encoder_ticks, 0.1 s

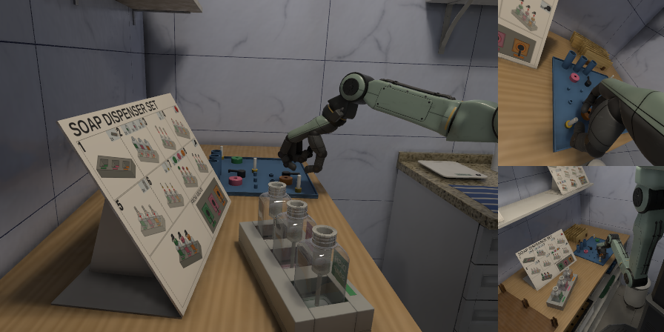R joints 24 -6 107 8 -65 -13, 511 -138 59, 0 1 -100, 98 -20 0, 12, tips 22 34 129, 23 78 131, 8 52 90, -14 48 80. Torso joints 755. Base. Camera 295 766 341, 36 -89 -28, -92 -39 4
2317,1976,3269,2143,1309,1900,12,22,34,129,23,78,131,8,52,90,-14,48,80,755,0,0,2048

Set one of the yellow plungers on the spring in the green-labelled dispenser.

2314,1976,3262,2140,1317,1902,12,22,34,129,23,78,130,8,52,90,-14,48,80,755,0,0,2048
